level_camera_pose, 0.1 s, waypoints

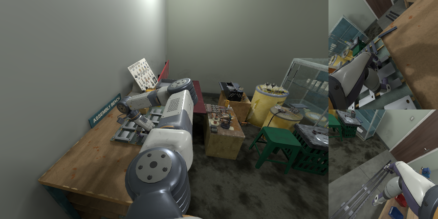R 570 282 -19, 0 100 0, 99 0 12, 96, tips 15 -12 123, 21 106 124, 4 106 125, -13 107 122, -28 104 102. L -100 537 566, -2 100 1, -97 -2 23, 26, tips 17 -19 107, 16 -75 107, 6 -45 64, -10 -42 57, -22 -42 52. Base. Head 83 31. Camera 557, 0 52 85, 100 0 0
R643570245500600500599500512096t500500500i500500500m500500500r500500500l500500500 L475634391498600501403498523026t500500500i500500500m500500500r500500500l500500500 B500500500 E500500

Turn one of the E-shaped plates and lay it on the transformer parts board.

L475630391498600501402498522025m500501504r500500502l501502502 E497500
